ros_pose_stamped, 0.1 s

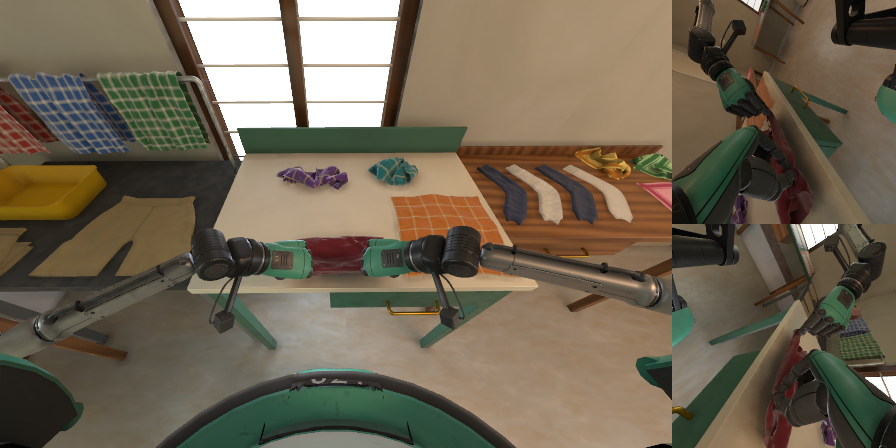R 355 -91 912, 43 1 -90, -2 100 0, 0, tips 16 40 122, 16 55 123, 7 45 63, -10 43 56, -22 42 51. L 348 84 916, 43 -1 -90, 1 100 -1, 0, tips 16 -40 123, 17 -54 124, 7 -45 63, -10 -43 56, -22 -42 51. Base. Head 0 48. Camera 95 0 1393, 64 0 -77, 0 -100 0
right_pose: {position: {x: 0.3545, y: -0.0906, z: 0.9125}, orientation: {x: -0.011, y: 0.975, z: 0.002, w: 0.222}}
right_gripper: {position: 0.0000}
right_thumb: {thumb_x: 0.0156, thumb_y: 0.0402, thumb_z: 0.1223}
right_index: {index_x: 0.0165, index_y: 0.0548, index_z: 0.1234}
right_middle: {middle_x: 0.0069, middle_y: 0.0447, middle_z: 0.0629}
right_ring: {ring_x: -0.0099, ring_y: 0.0433, ring_z: 0.0560}
right_little: {little_x: -0.0219, little_y: 0.0417, little_z: 0.0510}
left_pose: {position: {x: 0.3479, y: 0.0843, z: 0.9160}, orientation: {x: 0.006, y: 0.975, z: -0.005, w: 0.222}}
left_gripper: {position: 0.0000}
left_thumb: {thumb_x: 0.0158, thumb_y: -0.0397, thumb_z: 0.1232}
left_index: {index_x: 0.0171, index_y: -0.0545, index_z: 0.1242}
left_middle: {middle_x: 0.0067, middle_y: -0.0449, middle_z: 0.0627}
left_ring: {ring_x: -0.0101, ring_y: -0.0429, ring_z: 0.0560}
left_little: {little_x: -0.0220, little_y: -0.0421, little_z: 0.0509}
base: {forward: 0.0000, left: 0.0000, turn_left: 0.000}
head: {pan: 0.001, tilt: 0.839}

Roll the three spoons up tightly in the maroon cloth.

right_pose: {position: {x: 0.3627, y: -0.0905, z: 0.9250}, orientation: {x: -0.006, y: 0.972, z: 0.001, w: 0.237}}
right_thumb: {thumb_x: 0.0158, thumb_y: 0.0475, thumb_z: 0.1196}
right_index: {index_x: 0.0175, index_y: 0.0473, index_z: 0.1206}
right_middle: {middle_x: 0.0068, middle_y: 0.0446, middle_z: 0.0628}
right_ring: {ring_x: -0.0102, ring_y: 0.0428, ring_z: 0.0557}
right_little: {little_x: -0.0214, little_y: 0.0416, little_z: 0.0512}
left_pose: {position: {x: 0.3565, y: 0.0852, z: 0.9292}, orientation: {x: 0.002, y: 0.972, z: -0.004, w: 0.233}}
left_thumb: {thumb_x: 0.0160, thumb_y: -0.0504, thumb_z: 0.1193}
left_index: {index_x: 0.0186, index_y: -0.0441, index_z: 0.1200}
left_middle: {middle_x: 0.0066, middle_y: -0.0450, middle_z: 0.0627}
left_ring: {ring_x: -0.0106, ring_y: -0.0425, ring_z: 0.0556}
left_little: {little_x: -0.0216, little_y: -0.0420, little_z: 0.0508}
base: {forward: -0.0001, left: 0.0000, turn_left: 0.000}
